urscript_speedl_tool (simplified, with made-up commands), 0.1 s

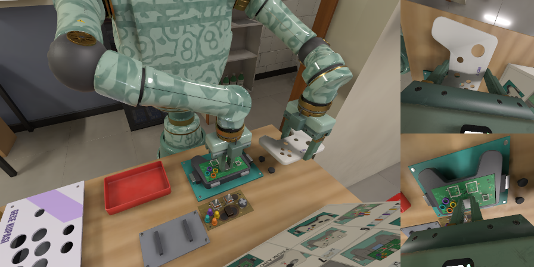R 68 433 366, 1 100 0, 92 -1 38, 15. L 268 387 398, -1 100 0, 39 0 -92, 79. Base. Camera 1302, -1 65 76, 100 2 0

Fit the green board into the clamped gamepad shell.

right: speedl(in_tool([-0.004, 0.008, 0.010, 0.00, 0.00, 0.00]), a=5)
right: rq_move(234)
left: speedl(in_tool([0.000, 0.000, 0.000, 0.00, 0.00, 0.00]), a=5)
left: rq_move(95)
set_base([0.000, 0.000, 0.00])
